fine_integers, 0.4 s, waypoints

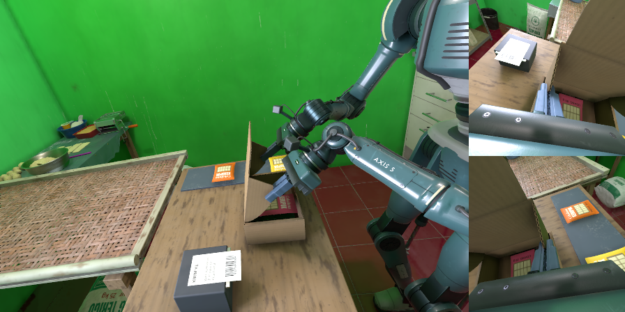R 528 -110 147, 79 -8 -60, -12 -99 -3, 2. L 532 95 148, 80 4 -60, 7 -100 3, 2. Base. Camera 543 585 531, 10 -88 -46, -98 -2 -18
52844,-11043,14678,27833,-1833,13875,235,53179,9503,14822,-27976,-1205,-14095,237,0,0,0

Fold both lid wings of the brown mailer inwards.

50645,-11086,11278,24675,-2030,19151,351,50976,9660,11422,-24782,-1543,-19454,354,5,-5,-1
